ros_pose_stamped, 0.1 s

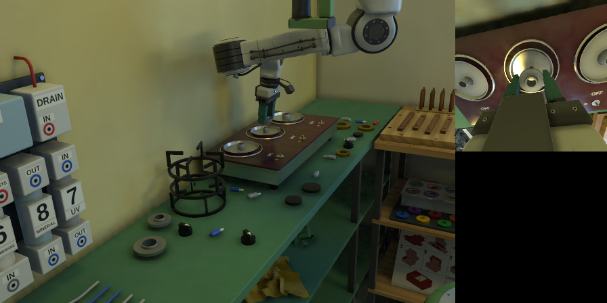R 736 -182 143, 14 0 -99, -1 -100 0, 47. Base. Camera -3 1261 658, 50 -79 -37, -86 -51 -6
pose: {position: {x: 0.7362, y: -0.1822, z: 0.1433}, orientation: {x: 0.998, y: -0.004, z: 0.070, w: 0.002}}
gripper: {position: 0.0473}
base: {forward: 0.0000, left: 0.0000, turn_left: 0.000}

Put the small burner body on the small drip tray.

pose: {position: {x: 0.7386, y: -0.1823, z: 0.1409}, orientation: {x: 0.997, y: -0.004, z: 0.071, w: 0.002}}
gripper: {position: 0.0365}
base: {forward: 0.0000, left: -0.0001, turn_left: 0.000}
